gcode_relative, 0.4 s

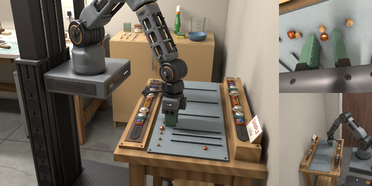R 470 -188 13, 0 0 -100, -3 100 0, 24. Base. Camera 654 -1089 528, -29 87 -41, 95 32 -1

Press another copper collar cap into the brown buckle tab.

G91 G1 X0.0 Y0.0 Z0.0 A0.0 B0.0 C0.0 S0.0
